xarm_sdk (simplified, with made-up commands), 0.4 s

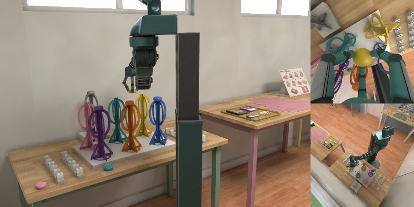R 191 -553 1083, 1 0 -100, -92 40 -1, 46, tips 0 -31 152, 28 16 152, -28 16 152. Base. Camera 26 1343 1416, 1 -98 -22, -100 0 -2
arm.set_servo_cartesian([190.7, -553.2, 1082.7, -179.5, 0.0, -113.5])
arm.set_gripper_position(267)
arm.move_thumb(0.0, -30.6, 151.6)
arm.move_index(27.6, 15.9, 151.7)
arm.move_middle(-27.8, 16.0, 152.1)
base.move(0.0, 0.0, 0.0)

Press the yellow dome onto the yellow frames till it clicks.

arm.set_servo_cartesian([153.5, -596.3, 1084.0, -179.7, -0.1, -121.8])
arm.set_gripper_position(184)
arm.move_thumb(0.0, -17.5, 147.4)
arm.move_index(8.6, 7.9, 144.7)
arm.move_middle(-8.3, 5.3, 143.7)
